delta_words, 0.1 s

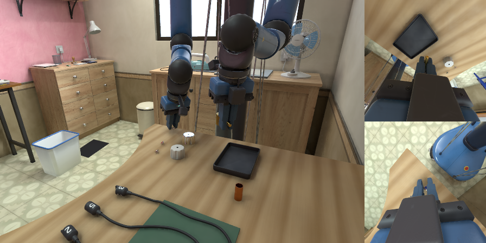R -44 321 762, -16 93 32, 89 0 45, 13. L 112 224 531, -3 99 15, -98 0 -20, 8. Camera 348, -1 38 93, 100 2 0

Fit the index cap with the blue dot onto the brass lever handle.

R right 3 up 24 near 4 tipnear 1 ccw 5 tipright 3 close 2 L right 0 close 8
